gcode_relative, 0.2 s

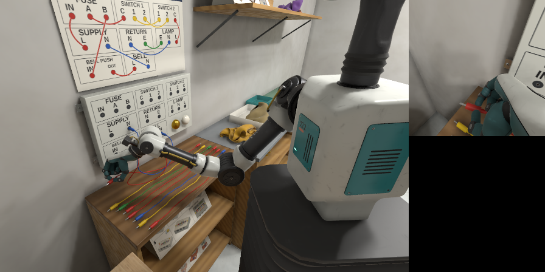R 637 -216 902, 25 48 -84, 91 -41 4, 0, tips 17 34 106, 18 56 108, 6 44 66, -10 40 59, -21 40 53. Base. Camera 320 383 1404, -4 -88 -47, -100 4 0

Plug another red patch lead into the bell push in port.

G91 G1 X-5.5 Y-9.1 Z46.0 A1.7 B1.3 C-7.6 S0.0
M100 (middle) 0.0 0.0 -0.9
M100 (ring) 0.1 1.0 -1.0
